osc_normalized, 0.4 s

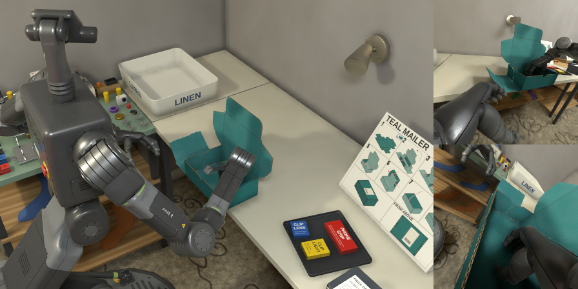R 454 -62 768, 1 1 -100, 23 97 1, 44, tips 15 18 125, 21 76 125, 4 77 125, -12 77 121, -27 79 109. L 267 205 794, 8 -74 -66, -98 5 -17, 80, tips 15 0 124, 21 -94 126, 4 -94 125, -12 -95 122, -28 -96 107. Base. Camera -191 -1135 1894, 39 69 -60, 86 -51 -2

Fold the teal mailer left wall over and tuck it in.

[0.000, 0.000, 0.000, 0.000, 0.000, 0.000, -0.02, 0.000, 0.000, 0.000, 0.000, 0.008, 0.000, 0.000, 0.000, 0.000, 0.000, 0.000, 0.000, 0.000, 0.000, 0.000, 0.138, -0.045, -0.100, -0.318, 0.080, 0.284, -0.67, 0.000, 0.000, 0.000, 0.000, 0.000, 0.000, 0.000, 0.000, 0.000, 0.000, 0.000, 0.000, 0.000, 0.000, 0.000, 0.000, 0.000, 0.000]
